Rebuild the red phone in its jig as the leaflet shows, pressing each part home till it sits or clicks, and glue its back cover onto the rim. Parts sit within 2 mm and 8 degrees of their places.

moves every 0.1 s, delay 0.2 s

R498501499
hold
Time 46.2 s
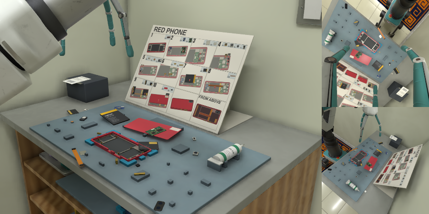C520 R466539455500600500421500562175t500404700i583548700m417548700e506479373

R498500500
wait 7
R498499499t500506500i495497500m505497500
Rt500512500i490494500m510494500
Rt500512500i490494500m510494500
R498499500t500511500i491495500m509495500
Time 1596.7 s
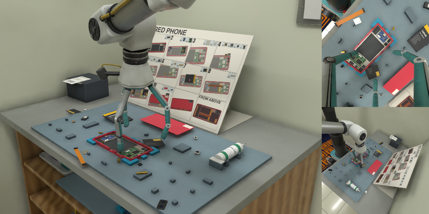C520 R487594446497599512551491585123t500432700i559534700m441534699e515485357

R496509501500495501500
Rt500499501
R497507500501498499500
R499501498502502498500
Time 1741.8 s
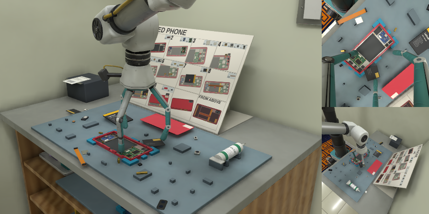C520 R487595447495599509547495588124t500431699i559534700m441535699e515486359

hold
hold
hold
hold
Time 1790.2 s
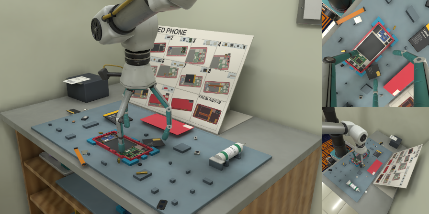C520 R488594446497599511551492586124t500431700i559534700m441535699e515486357

R499505500
R498509500500499501500t500501500e500500506
R498510500500497501500
R497510501500495500500t500501500
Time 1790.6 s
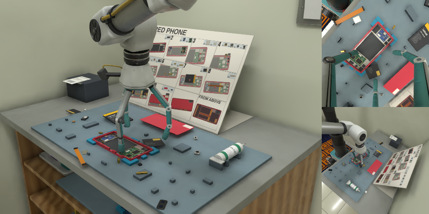C520 R488594446498599512552491585124t500431700i559534700m441535699e515486357

hold
hold
R498508499
hold
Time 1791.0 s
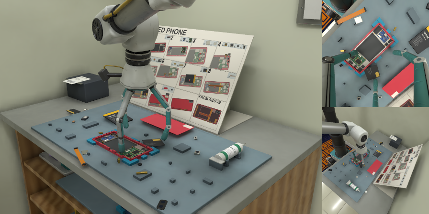C520 R487595447495599509548494587124t500431699i559534700m441535699e515485359

Rt500501501
hold
hold
hold
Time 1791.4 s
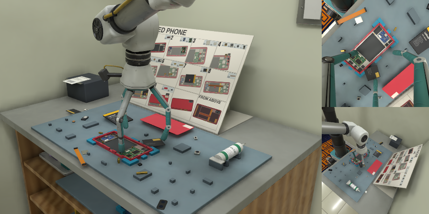C520 R487595447495599509548495588124t500431699i559534700m441535699e515485360

Rt500501501
hold
hold
hold
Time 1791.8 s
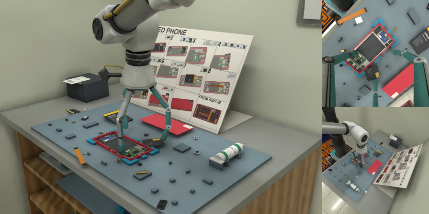C520 R487595446495599509548495588124t500431699i559534700m441535699e515485360

hold
hold
hold
Rt500502502
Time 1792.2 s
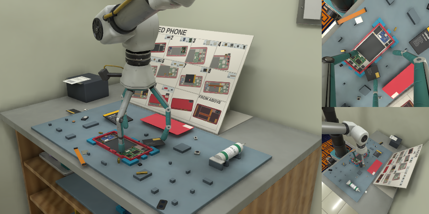C520 R487595446495599509548495588124t500431699i559534700m441535699e515485360

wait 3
R499507498504503497500
R500505497504505497500
R500505497504505497500
Rt500502500
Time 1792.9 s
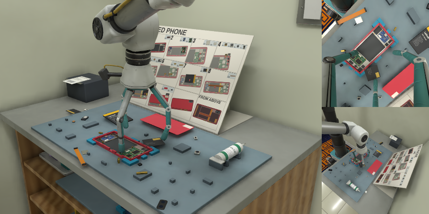C520 R487595446495599509549494587124t500431700i559534700m441535699e515485360

hold
hold
hold
R498502499
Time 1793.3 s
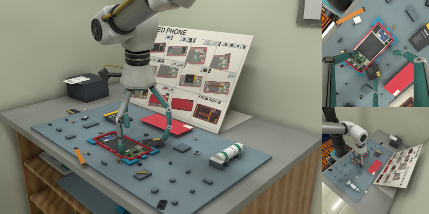C520 R488595446497599510552493585124t500431699i559534700m441535699e515485358

R498498499502500499500
hold
hold
Rt500499500
hold
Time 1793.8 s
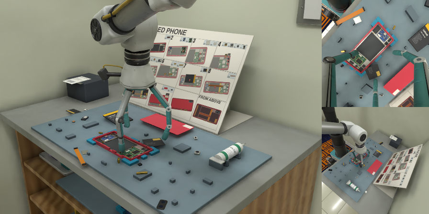C520 R487594446497599511551492585123t500433700i559534700m441535699e515485357

R499504500
R499509500500499500500
R498510501499497500500
R496510501499495500500
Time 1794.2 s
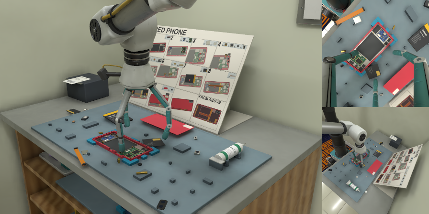C520 R488594446497599512552491585123t500432700i559534700m441535699e515485357

Rt500499500
hold
hold
hold
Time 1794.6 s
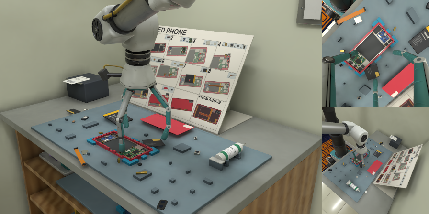C520 R487595447495599509548494588124t500432699i559534700m441535699e515485359

hold
hold
hold
hold
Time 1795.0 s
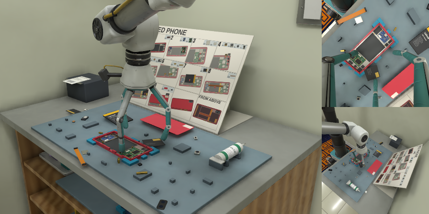C520 R487595447495599509548494588123t500432699i559534700m441535699e515485360

Rt500498501
hold
hold
Rt500498501
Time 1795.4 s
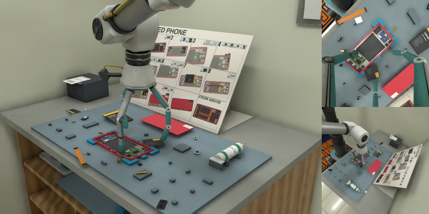C520 R487595447495599509548495588123t500432699i559534700m441535699e515485360

hold
hold
R498508498
R498508498503500498500
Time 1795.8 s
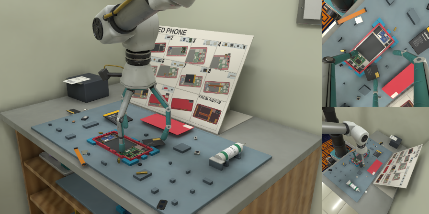C520 R487595447495599509548495588123t500432700i559534700m441535699e515485360

hold
R498507498
R499502497503503498500
R500498496503505498500
R500497496
R499498497503503498500t500497500
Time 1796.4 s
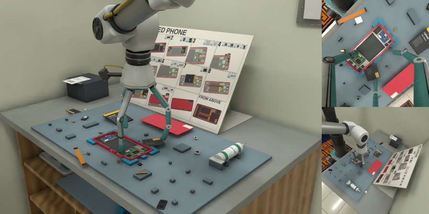C520 R487595447495599509548494588123t500432700i559534700m441535699e515485359

Rt500500499
hold
R499504501500500500500t500502500
R499509501t500501500
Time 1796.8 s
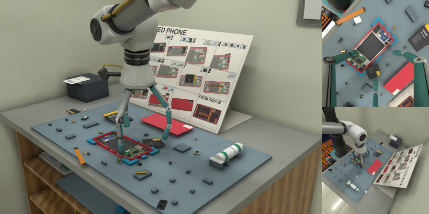C520 R487594446497599512551491585125t500430700i559534700m441535699e515485357

R497510501499497500500
R496510501500495500500
hold
Rt500501501
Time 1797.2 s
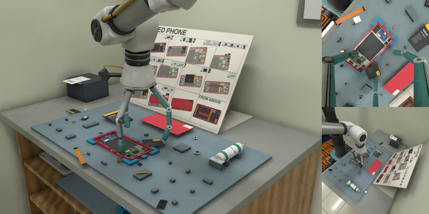C520 R488595446496599511551492586124t500431699i559534700m441535699e515486358

Rt500502501
hold
hold
hold
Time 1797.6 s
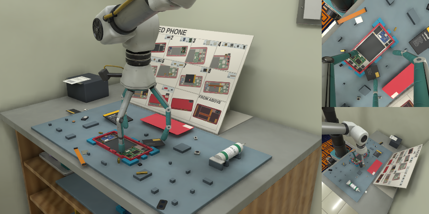C520 R487595446495599509548494588124t500431699i559534700m441535699e515485359

Rt500501502
hold
hold
hold
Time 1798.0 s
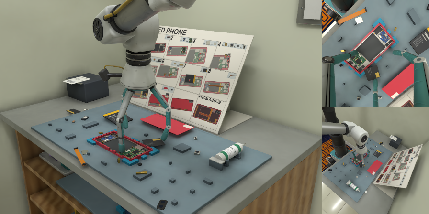C520 R487595446495599509547495588124t500431699i559534700m441535699e515485359

hold
hold
hold
hold
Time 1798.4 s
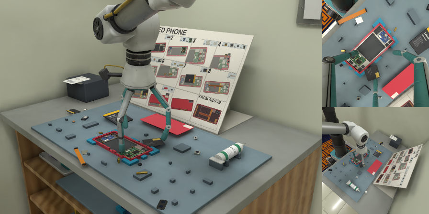C520 R487595446495599509547495588124t500431700i559534700m441535699e515485359

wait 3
R498507499
R499502498503503497500
R500498497503505497500t500502500
R500497497
